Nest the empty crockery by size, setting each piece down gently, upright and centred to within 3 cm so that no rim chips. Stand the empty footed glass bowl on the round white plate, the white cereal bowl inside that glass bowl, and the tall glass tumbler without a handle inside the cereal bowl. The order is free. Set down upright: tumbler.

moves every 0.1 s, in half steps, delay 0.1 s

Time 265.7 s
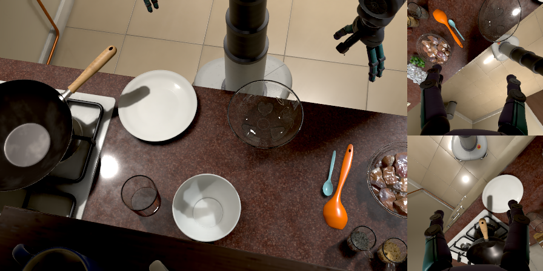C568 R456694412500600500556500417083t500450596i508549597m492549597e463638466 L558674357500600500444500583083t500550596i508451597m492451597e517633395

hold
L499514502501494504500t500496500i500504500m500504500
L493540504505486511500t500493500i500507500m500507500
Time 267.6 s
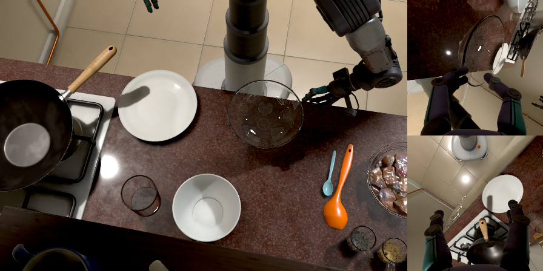C568 R456694412500600500556500417083t500450596i508549597m492549597e463638466 L548732363425566492435425493016t500515595i508487596m492487596e551657371

Li500495501m500495501
L496512501
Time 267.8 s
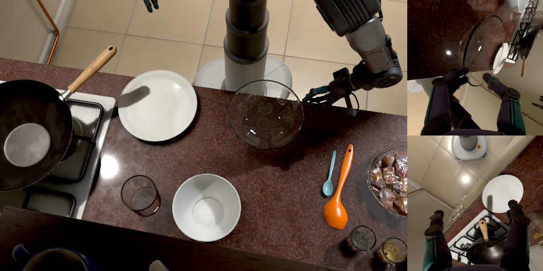C568 R456694412500600500556500417083t500450596i508549597m492549597e463638466 L548732363425566493434425493020t500517596i508485597m492485597e551657371

L491534498
L487548498
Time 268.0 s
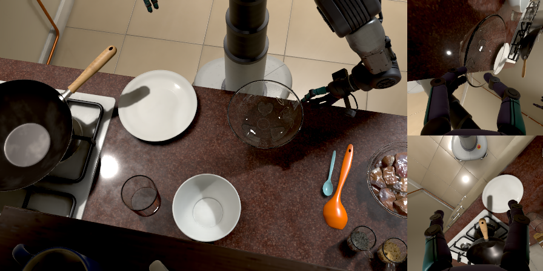C568 R456694412500600500556500417083t500450596i508549597m492549597e463638466 L547735363425566493434425493023t500518596i508484597m492484597e551657371

L483552499
L481544499
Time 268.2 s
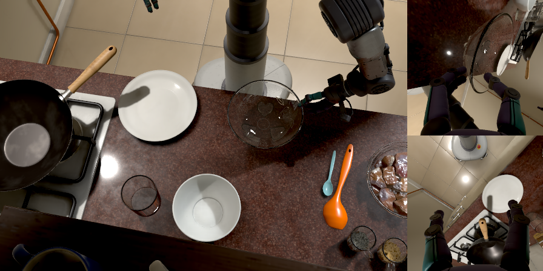C568 R456694412500600500556500417083t500450596i508549597m492549597e463638466 L546740363425566493434425493023t500518596i508483597m492483597e554661370

L483532499
L489520499
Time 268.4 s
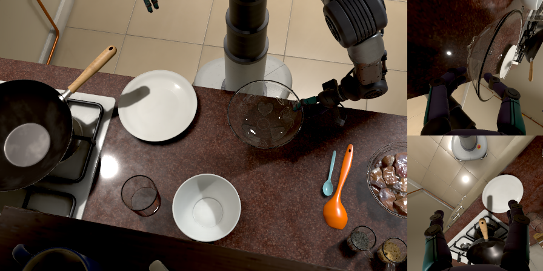C568 R456694412500600500556500417083t500450596i508549597m492549597e463638466 L543745363425566493434425493023t500518596i508483597m492483597e556664369

hold
hold
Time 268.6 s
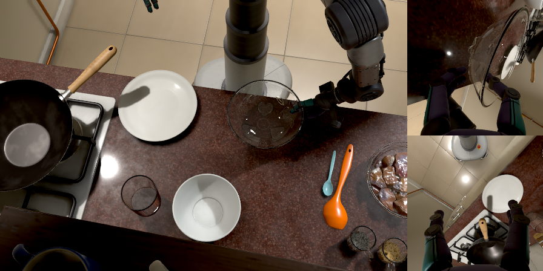C568 R456694412500600500556500417083t500450596i508549597m492549597e463638466 L543747362425566493434425493023t500518596i508483597m492483597e557665369

Lt500499499
Lt500495499i500503500m500503500
Lt500494500i500505500m500505500
hold
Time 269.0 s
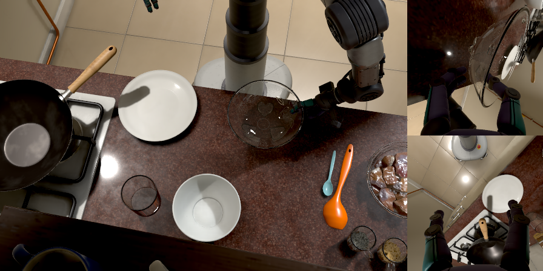C568 R456694412500600500556500417083t500450596i508549597m492549597e463638466 L543747362425566493434425493022t500516596i508483597m492483597e557666369

Lt500496500i500505500m500505500
Lt500495500i500505500m500505500
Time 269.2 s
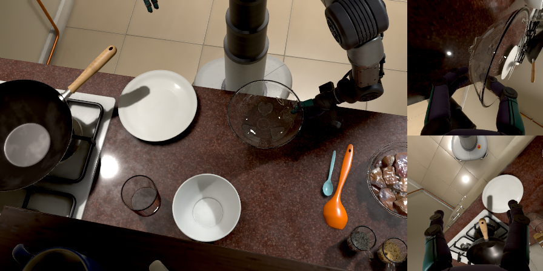C568 R456694412500600500556500417083t500450596i508549597m492549597e463638466 L543747362425566493434425493015t500513596i508487597m492487597e557666369

Lt500495500i500505500m500505500
Lt500495500i500505500m500505500
